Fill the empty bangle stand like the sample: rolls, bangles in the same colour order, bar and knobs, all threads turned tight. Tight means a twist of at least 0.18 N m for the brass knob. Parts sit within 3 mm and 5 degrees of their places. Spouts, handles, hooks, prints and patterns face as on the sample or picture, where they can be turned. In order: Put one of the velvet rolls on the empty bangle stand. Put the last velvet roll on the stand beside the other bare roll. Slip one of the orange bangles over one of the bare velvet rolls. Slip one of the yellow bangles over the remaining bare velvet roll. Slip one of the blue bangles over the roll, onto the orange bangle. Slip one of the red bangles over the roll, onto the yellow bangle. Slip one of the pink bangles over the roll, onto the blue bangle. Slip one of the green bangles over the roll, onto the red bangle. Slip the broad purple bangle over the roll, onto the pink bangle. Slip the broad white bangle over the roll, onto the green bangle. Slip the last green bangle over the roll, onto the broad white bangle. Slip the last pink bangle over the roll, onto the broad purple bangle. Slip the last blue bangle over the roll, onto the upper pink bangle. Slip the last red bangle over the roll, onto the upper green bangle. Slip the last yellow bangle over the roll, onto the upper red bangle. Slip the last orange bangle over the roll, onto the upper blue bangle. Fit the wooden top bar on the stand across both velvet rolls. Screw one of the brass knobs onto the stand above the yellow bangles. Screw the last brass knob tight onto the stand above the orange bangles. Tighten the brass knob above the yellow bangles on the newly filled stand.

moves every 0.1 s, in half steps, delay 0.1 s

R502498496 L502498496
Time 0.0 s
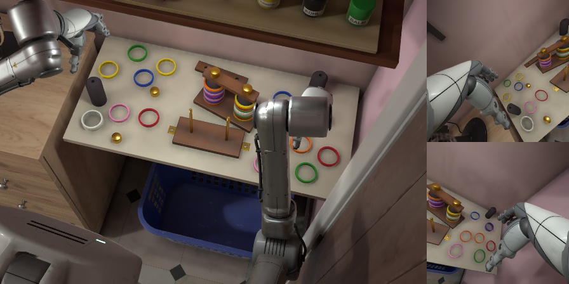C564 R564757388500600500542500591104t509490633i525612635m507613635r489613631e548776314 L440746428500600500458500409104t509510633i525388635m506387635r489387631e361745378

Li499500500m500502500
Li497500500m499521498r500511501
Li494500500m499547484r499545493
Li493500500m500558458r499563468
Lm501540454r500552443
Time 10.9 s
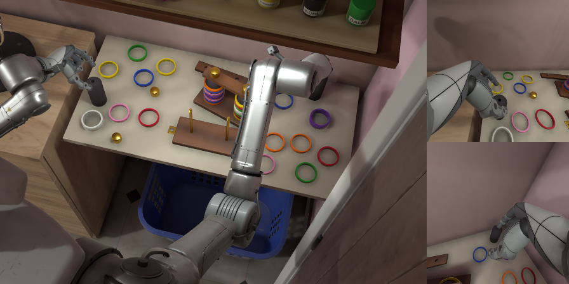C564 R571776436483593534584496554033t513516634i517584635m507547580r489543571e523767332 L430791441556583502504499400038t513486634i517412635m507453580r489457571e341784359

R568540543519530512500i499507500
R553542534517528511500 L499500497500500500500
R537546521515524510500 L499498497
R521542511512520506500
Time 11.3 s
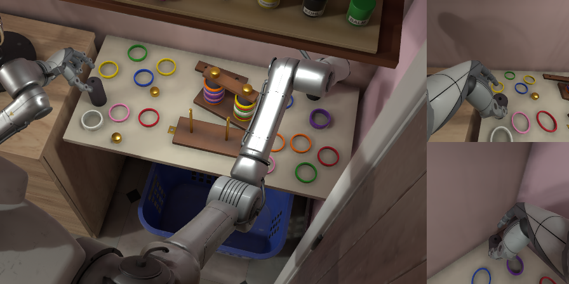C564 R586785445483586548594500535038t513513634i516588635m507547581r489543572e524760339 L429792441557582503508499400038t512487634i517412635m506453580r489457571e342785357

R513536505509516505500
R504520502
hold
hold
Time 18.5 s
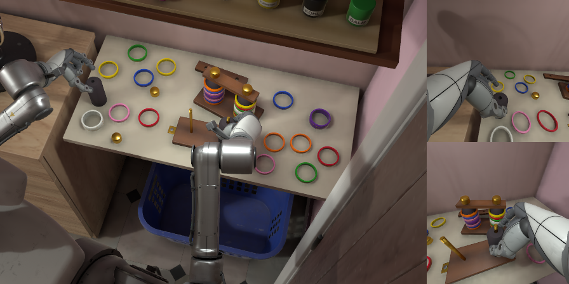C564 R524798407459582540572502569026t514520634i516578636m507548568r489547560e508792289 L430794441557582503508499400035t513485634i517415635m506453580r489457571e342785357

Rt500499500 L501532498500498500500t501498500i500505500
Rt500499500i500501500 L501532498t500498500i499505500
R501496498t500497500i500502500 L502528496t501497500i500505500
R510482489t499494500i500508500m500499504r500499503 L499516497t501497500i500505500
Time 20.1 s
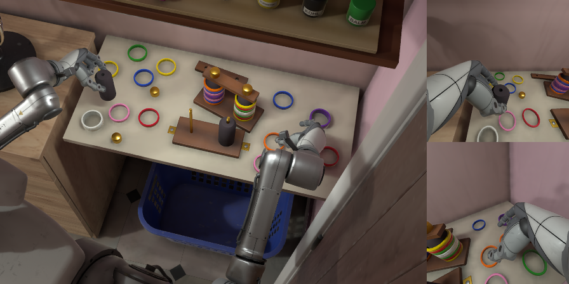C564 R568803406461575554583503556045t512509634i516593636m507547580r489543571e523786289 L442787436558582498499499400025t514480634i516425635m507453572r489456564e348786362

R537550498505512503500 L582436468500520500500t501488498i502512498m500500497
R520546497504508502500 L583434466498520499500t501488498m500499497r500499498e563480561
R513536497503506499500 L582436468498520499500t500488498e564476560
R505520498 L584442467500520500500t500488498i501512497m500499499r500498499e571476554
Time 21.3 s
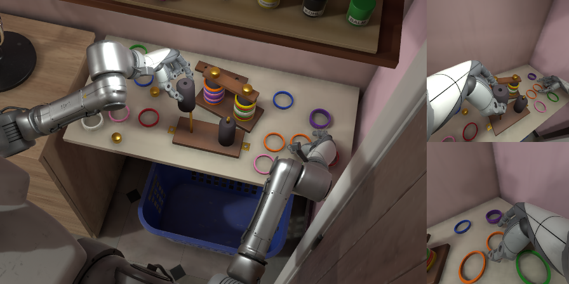C564 R577816406464572560587503549045t512509634i516593636m507547580r489543571e521786291 L498765414551582474458498409025t514480634i516425635m507452568r489453560e391775386

Lt500488498
Lt500488498
Lt500488498
Lt500488498
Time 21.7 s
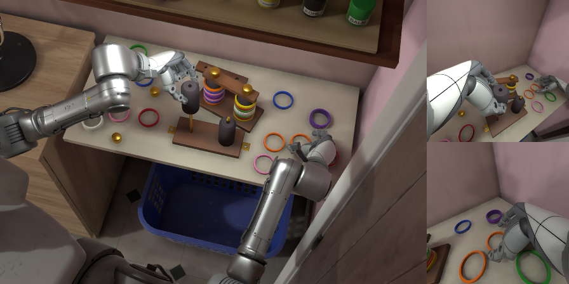C564 R577815406464572560587503549045t512509634i516593636m507547580r489543571e521786291 L498765414551582474457498410026t514480634i516425635m507452568r489453560e391775385

Lt500488498
Lt500488498
Lt500488498
L496498500t500488498
R496496500 L493498501t500488498
Lt500488498
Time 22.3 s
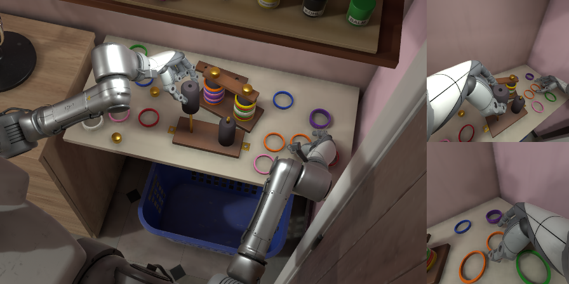C564 R577815406464572560587503549045t512509634i516593636m507547580r489543571e521786291 L498765414551582474457498410026t514480634i516425635m507452568r489453560e391775385

L496498500t500488498
Lt500488498
Lt500488498
L496502498t499488498
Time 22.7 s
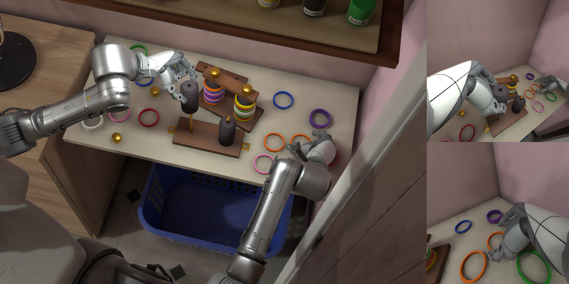C564 R576815406464572560587503549045t512509634i516593636m507547580r489543571e521786291 L498765414551582474457498410026t514480634i516425635m507452568r489453560e391775385

L496510498t499488498
L496516498t499488498
L496520498t499488498
L497528496t499488498
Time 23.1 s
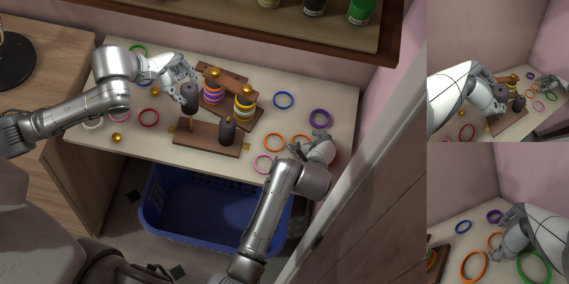C564 R576815406464572560587503549045t512509634i516593636m507547580r489543571e521786291 L498767414551582474457498410026t514480634i516425635m507452568r489453560e390776384

L498538499t499488498
L498548499t499488498
L496560498t499488498e481514484
L496564498500500500500t499488498
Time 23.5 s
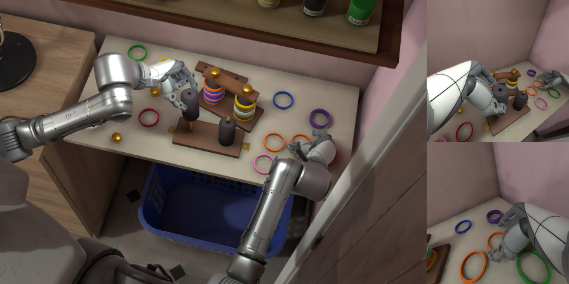C564 R576815406464572560587503549045t512509634i516593636m507547580r489543571e521786291 L498776414551582474457498410026t514480634i516425635m507452568r489453560e387779381

L496568500t499488498
L496564500t499488498
L496560498t499488498
L496550500t499488498
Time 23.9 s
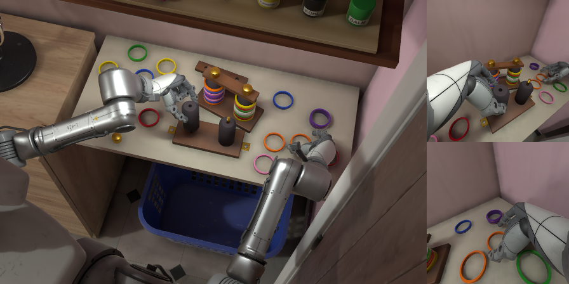C564 R576815406464572560587503549045t512509634i516593636m507547580r489543571e521786291 L498790414551582474457498410026t514480634i516425635m507452568r489453560e384783376

L496534500t499488498
L496516500t499488498
L496504500t499488498
Lt499488498
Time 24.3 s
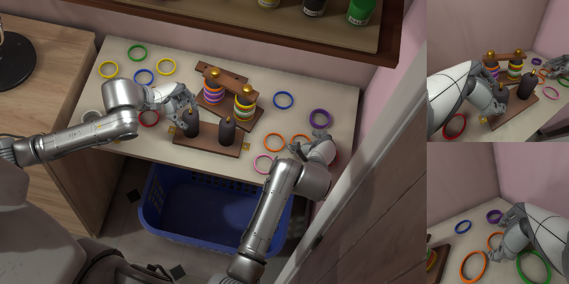C564 R576815406464572560587503549045t512509634i516593636m507547580r489543571e521786291 L498799414551582474457498410026t514480634i516425635m507452568r489453560e382785373

L496498500t499488498
Lt499488498
R498500499t500501500i500499500 Lt499493499i501506499
R498510499t500503500i500497500 Lt500499500i500501500
R498516499 Lt500501500i500499500
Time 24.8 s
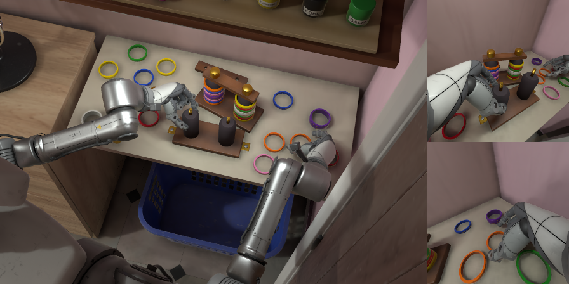C564 R577816406464572560587503549044t512509634i516592636m507547580r489543571e521786291 L498799414551582474457498410026t513480634i517424635m507452568r489453560e382785372

R498518499i500497500
R498512499t500502500i500496500 Lt500501500i500499500
Lt500501500
Ri500496500 L493490501t499505500i500496500
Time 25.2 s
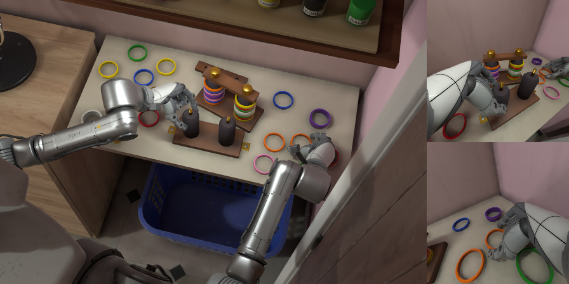C564 R577819406464572560587503549040t512512634i516588636m507547580r489543571e521786291 L498799414551582474457498410029t513482634i516422636m507452568r489453560e382785372

Rt500502500i500495500 L482474509t499507500i500490500m500501505r500502505
Ri500495500 L469458522t499509500i500488500m500502508r500503507
Ri500494500 L456454538498496499500t499507500i500489500m500501509r500503507
Rt500501500i500497499 L455468558497488496500m500500507r500501506
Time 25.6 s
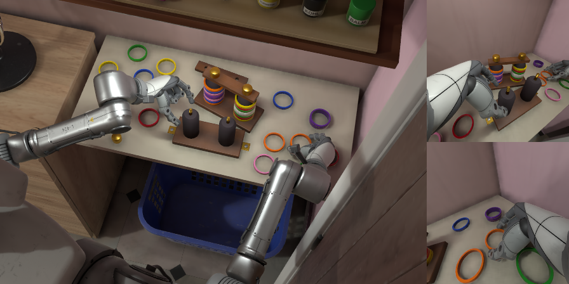C564 R577819406464572560587503549038t512512634i516584636m507547580r489543571e521786291 L493793418551582475458498409041t512490634i516412636m507454574r489456566e380783375

Rm500500498r500500498 L462502579498480495500t500501500e482492513
R498494499m500500497 L470528595499476493500t500499500
R496474500r500500497 L471538600500474491500m500500501r500500501
R489446499t500503500e506498496 L472538598500474491500
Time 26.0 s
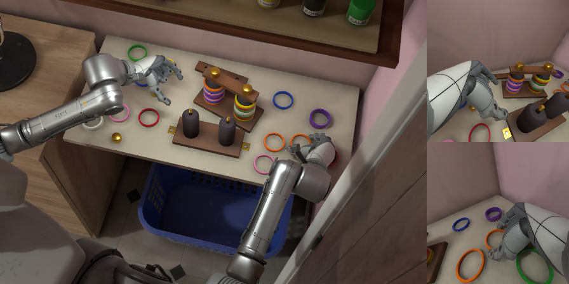C564 R577818407464572560587503549038t512511634i516583635m507547577r489543569e521786291 L486794436558579481471498404045t512492634i516407636m507453579r489456570e376782378

R477426497500502500500e497502496 L472538595499472493500
R461416498500506500500e482506504 L472538594499472493500
R446410500500510500500e471510512 L473540592500472491500
R439406500500510500500e468510519 L476542582500474491500
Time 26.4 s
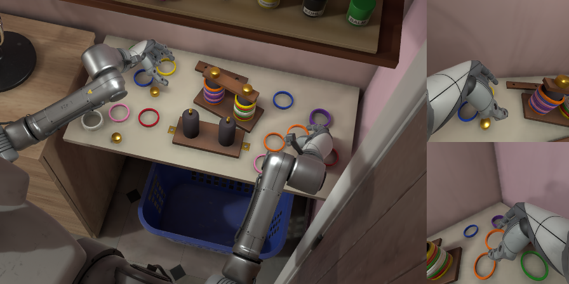C564 R571803406467572561589503546038t512511634i516583635m507547577r489543568e520787291 L481802457565575492490498401045t512492634i516407636m507453580r489456571e378782378

R435406500500510500500 L480546562501478494500
R432410501500510500500e479502523 L487546538500482496500
R421418500500512500500e491500513 L492544521499486497500e524502492
R411434499500512500500e497500505 L495532509501490498500e513500497
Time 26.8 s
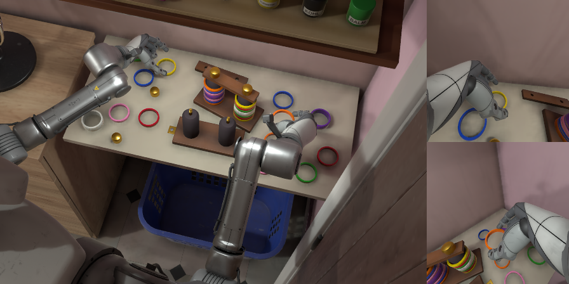C564 R558784407472572564593502538038t512511634i516583635m507547577r489543568e513789294 L477812470569572500504497400045t512492634i516407636m507453580r489456571e383782378

R397456499500512500500e492502503 L498516504501494498500e507500499
R392480501500510500500e496502494 Le506498501
R394504502502510501500e494504490
R407518502501508503500e496504491
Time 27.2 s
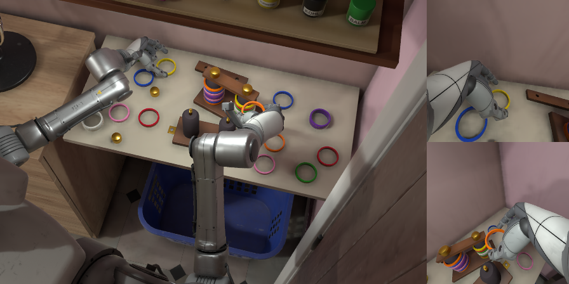C564 R537776407479572566596502529038t512511634i516583635m507547577r489543568e511790294 L477816471570572503508497400045t512492634i516407636m507453580r489456571e385782377

R430520500499506502500e496502495
R456514498e492502498
R480506499e493502501
Re499500502
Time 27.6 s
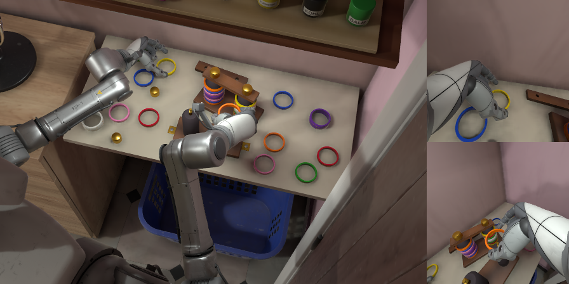C564 R524780407481572567597502524038t512511634i516583635m507547577r489543568e509791292 L477816471570572503508497400045t512492634i516407636m507453580r489456571e385782377

R498498499
hold
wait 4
R502500496
L501496498
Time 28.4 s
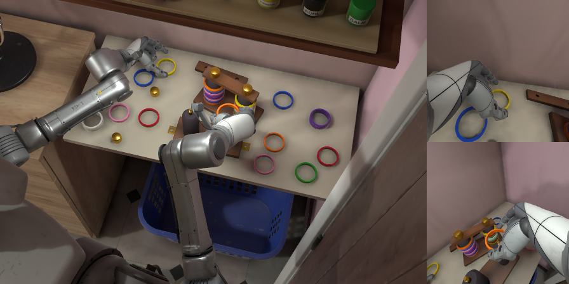C564 R524780407481572567597503525038t512511634i516583635m507547577r489543568e508791292 L477816471570572503508497400045t512492634i516407636m507453580r489456571e385782377

hold
hold
hold
R498518499
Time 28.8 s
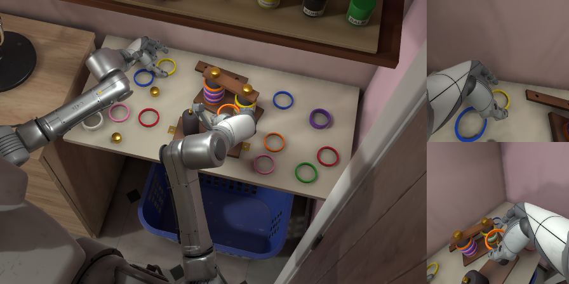C564 R524780407481572567597503525038t512511634i516583635m507547577r489543568e509791292 L477815471570572503508497400045t512492634i516407636m507453580r489456571e385782377

R498538499
R500550500e493506478
R501556498e494506477
R499562497e490506475
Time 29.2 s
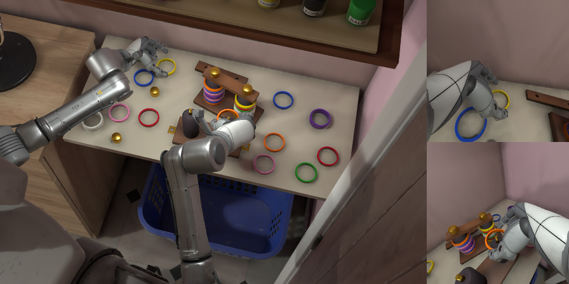C564 R524789407481572567597503525038t512511634i516583635m507547577r489543568e507792288 L477815471570572503508497400045t512492634i516407636m507453580r489456571e385782377

R499566497e487506478
R499566497e488506480
R499566497e489506483
R499562497e488504487
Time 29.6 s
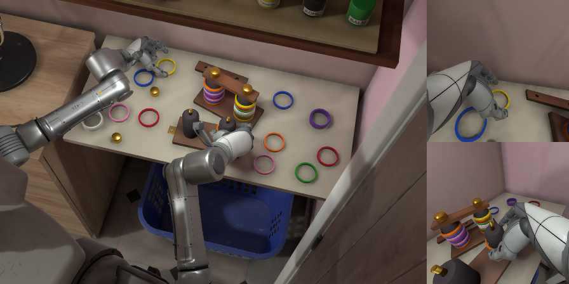C564 R524803407481572567597503525038t512511634i516583635m507547577r489543568e505793283 L477815471570572503508497400045t512492634i516407636m507453580r489456571e385782377

R499554497e488502492
R499540497e491502495
R499524497e496502498
R499510497e499500502
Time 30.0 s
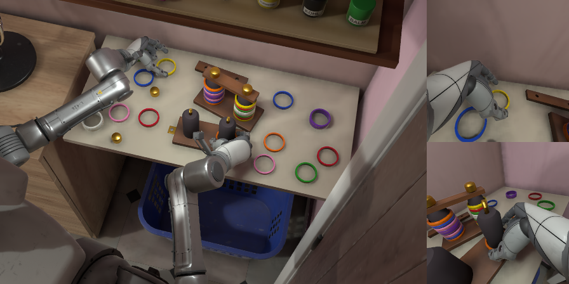C564 R524814407481572567597503525038t512511634i516583635m507547577r489543568e502794280 L477815471570572503508497400045t512492634i516407636m507453580r489456571e385782377

Re501498503
hold
hold
Rt500501500m500500499 L498508499t500501500i500501500
Ri500499500 L499516497t501498500i500504500
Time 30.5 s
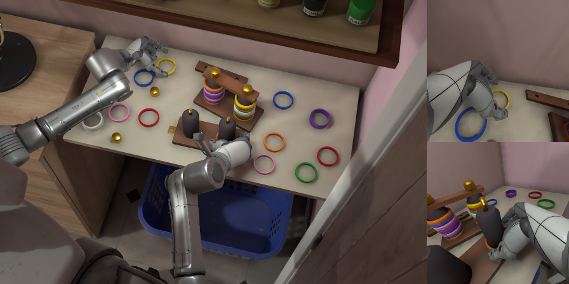C564 R524815407480572567597503525037t512512634i516583635m507547577r489543568e502794280 L477815471570572503508497400045t512492634i516407636m507453580r489456571e385782377

Rt500499500i500501500m500500501 L499518497e503498504
Rm500500501 L501516498i500504500e498496508
R498492499t500498500i500501500 Lt501498500i500505500
R500482500i500501500 L498504499
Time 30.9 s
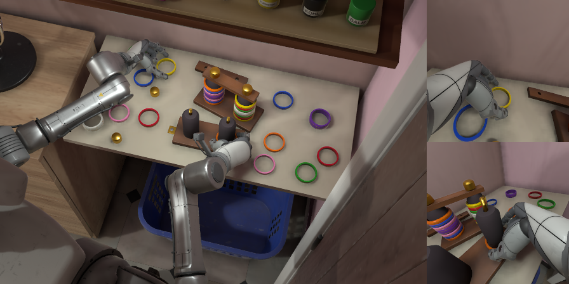C564 R524815407480572567597503525038t512511634i516584635m507547577r489543568e502794280 L477819471570572503508497400042t512490634i516411636m507453580r489456571e385781378

R501466498t499496500i500503500 L498504499t501497500i500505500
R502450496i500507500m500500501r500500502 L498504499502500501500i500505500
R500428496i500507500m500500502e519494516 Li500505500
R500410496t500500499m500500502r500500503e524492523 Lt499500500i500502500
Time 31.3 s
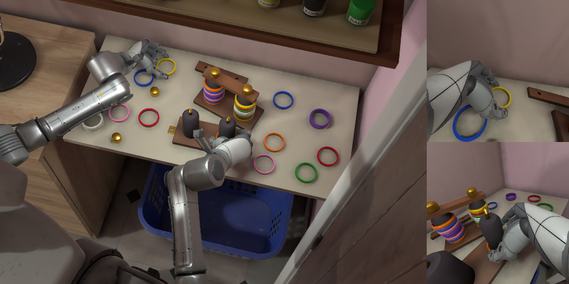C564 R524808407481572567597503525044t512508634i516588635m507547577r489543568e503794281 L477819471570571503507496400039t512490634i516417636m507453580r489456571e385781378

R504402497t500501500m500500502e526490533 Lt500499500i500502499m500500499r500500499
R511402505t500502500e529488544 L499500497t500497500i500503499m500500497r500500498
R534420526500498500500e544478554 L498482495r500500497
R557438547500494500500e560470562 L500458491t500497500m500500498
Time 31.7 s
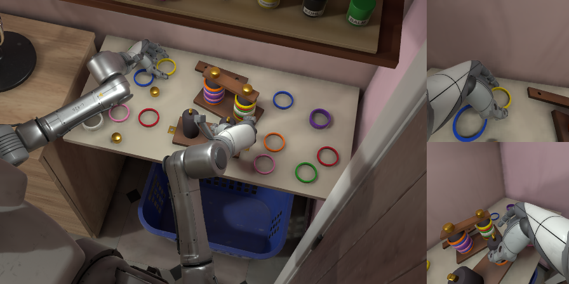C564 R526789407481572567597503525046t512508634i516592635m507547580r489543571e508792287 L477819471570572503508497400038t512490634i516418635m507453579r489456570e385781378

R571452559500490500500e567462563 L508438475502502501500m500500499
R577464564500490500500e565458558 L516428456500506500500
R579480565501490498500e560456553 L523424438500510500500
R579500565501490498500e553458545 L525426425500512500500
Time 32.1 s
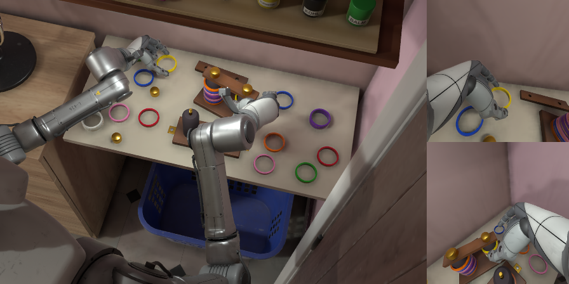C564 R539778419476572565595503531045t512509634i516592635m507547580r489543571e521784300 L479808466569572502506497400038t512490634i516418635m507453577r489456568e382782377

R575528561502488501500 L527426420500512500500
R565554553502488501500 L528426418500512500500
R552578542501490498500 L528428418500514500500
R541590534501492498500 L528430418498514499500e509496505
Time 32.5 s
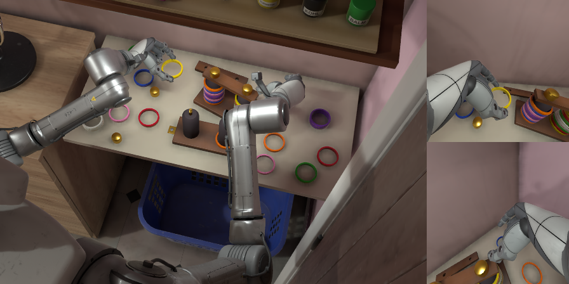C564 R555784432470572563592504539045t512509634i516592635m507547580r489543571e531777308 L485792450569572497498498400038t512490634i516418635m507453576r489456568e381784375

R534596526501492498500 L532440411498514499500e505494512
R528590523503492499500 L532454406500514500500e509496505
R522578518500494500500 L534474403500514500500e511502492
R518564514500496500500 L535494405498514499500e502498501
